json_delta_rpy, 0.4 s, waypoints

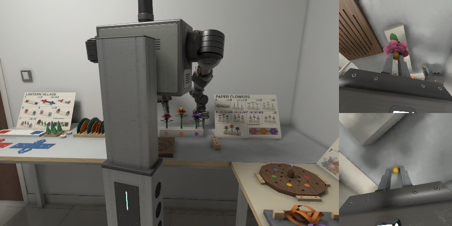R 645 -135 22, -1 0 -100, 11 99 0, 25. L 466 64 163, -5 -20 -98, 97 -26 0, 15. Base. Camera -741 -369 474, 92 32 -24, 32 -95 -1

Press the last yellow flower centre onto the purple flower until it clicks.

{"right": {"position": {"x": 0.2, "y": -0.2, "z": -0.3}, "rotation": {"roll": 0.0, "pitch": -0.1, "yaw": -0.1}, "grip": 0.09}, "left": {"position": {"x": 0.5, "y": 0.2, "z": -13.2}, "rotation": {"roll": 0.1, "pitch": -0.1, "yaw": 0.0}, "grip": 0.09}}
